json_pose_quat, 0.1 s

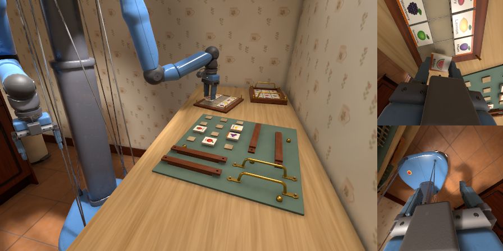R 159 -210 836, 0 0 -100, 0 -100 0, 94. L 161 587 866, 1 -1 -100, 99 -10 1, 47. Base. Camera 945 -206 1233, -69 57 -44, 63 77 0
{"right": {"position": [0.159, -0.210, 0.836], "rotation": [0.000, 1.000, 0.000, 0.000], "gripper": 0.094}, "left": {"position": [0.161, 0.587, 0.866], "rotation": [0.004, 0.742, 0.670, 0.001], "gripper": 0.047}, "base": [0.000, 0.000, 0.000]}

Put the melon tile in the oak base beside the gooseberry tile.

{"left": {"position": [0.137, 0.592, 0.855], "rotation": [0.001, 0.641, 0.767, -0.003], "gripper": 0.044}}
